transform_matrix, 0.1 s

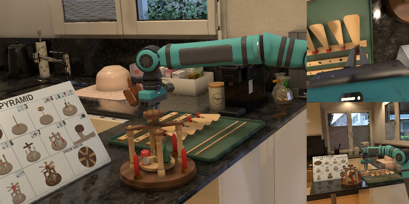R 775 89 1000, 0 1 -100, 14 99 1, 11. Camera 111 1480 1469, 42 -87 -25, -91 -41 -8
matrix: -0.990 0.142 0.002 0.775 0.142 0.990 0.005 0.089 -0.002 0.006 -1.000 1.000; gripper: 0.011

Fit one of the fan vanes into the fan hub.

matrix: -0.990 0.142 0.000 0.775 0.142 0.990 0.006 0.089 0.001 0.006 -1.000 1.010; gripper: 0.009
